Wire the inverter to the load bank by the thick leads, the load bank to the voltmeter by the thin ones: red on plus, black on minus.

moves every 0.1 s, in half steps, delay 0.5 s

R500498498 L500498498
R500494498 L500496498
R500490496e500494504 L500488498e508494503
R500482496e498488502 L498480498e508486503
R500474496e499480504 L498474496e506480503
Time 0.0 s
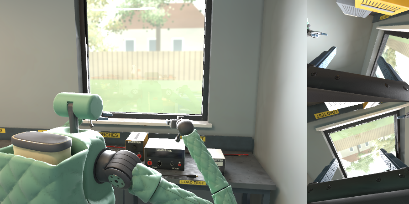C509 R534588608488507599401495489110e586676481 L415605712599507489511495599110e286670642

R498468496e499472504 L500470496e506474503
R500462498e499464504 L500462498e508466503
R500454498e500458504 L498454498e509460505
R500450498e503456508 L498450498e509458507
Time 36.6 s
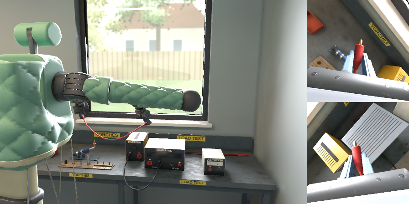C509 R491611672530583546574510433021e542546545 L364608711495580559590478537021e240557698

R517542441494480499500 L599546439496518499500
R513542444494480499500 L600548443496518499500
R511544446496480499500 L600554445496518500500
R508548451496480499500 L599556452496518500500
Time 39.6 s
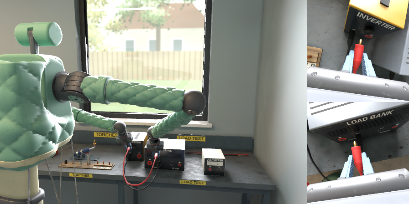C509 R504658639507589545599500485021e541542514 L455658675525587542597480486021e324588694

R466544520500498500500e501538556
R464550521
R464552523
R468548520
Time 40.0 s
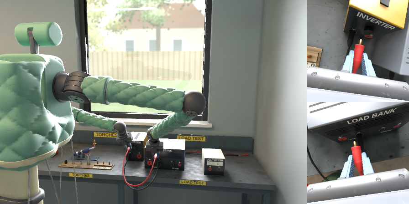C509 R503660640507589545599500485021e541544516 L455658675524587542597480486021e324588694

R474536517
R480526517
R488512516
R492504515
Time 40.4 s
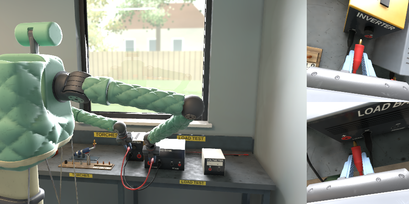C509 R496672645506589545599500486021e541554529 L455658675524587542597480486021e324588694

R498500514
R499498512
R499496510
R499496510
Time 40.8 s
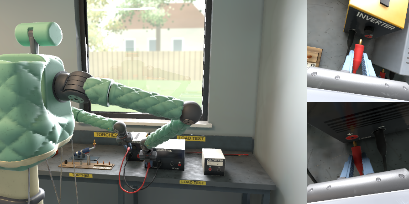C509 R491680649507589545599500486021e540560535 L455658675525587542597480486021e324588694

R499496510
R499496510500500500500
hold
hold
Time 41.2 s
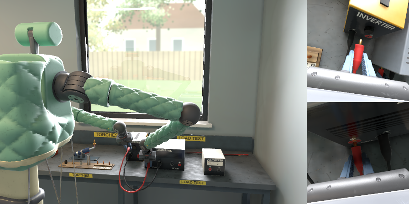C509 R491681652507589545599500486021e540561537 L455658675525587542597480486021e324588694

hold
hold
R499496508
R500496516502500500500
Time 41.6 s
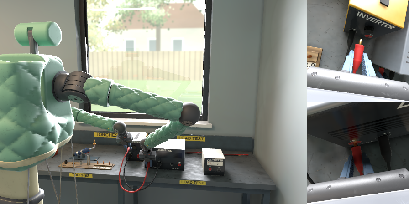C509 R492680653506589544599500486021e540561538 L455658675525587542597480486021e324588694

R501496522504500500500
R501496526
R503494528506500499500
R503494526
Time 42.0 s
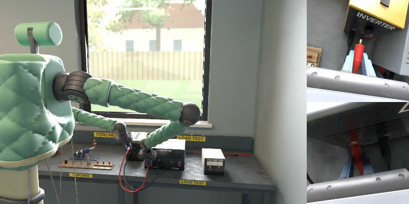C509 R492681654506589545599500486021e540561538 L455658675524587542597480486021e324588694

hold
hold
R501496510504500500500
R498496498502500500500
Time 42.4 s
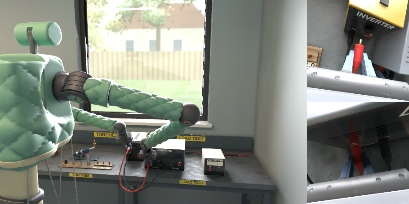C509 R492680655506589544599500486021e540561540 L455658675525587542597480486021e324588694

R497496492
R497496490
hold
hold
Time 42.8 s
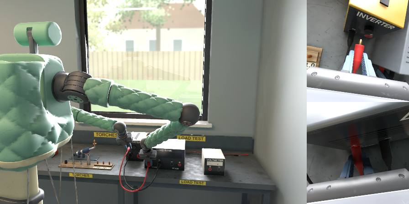C509 R492680655506589544599500486021e540562540 L455658675525587542597480486021e324588694

R495496495500500500514
R496496497
hold
R498496496
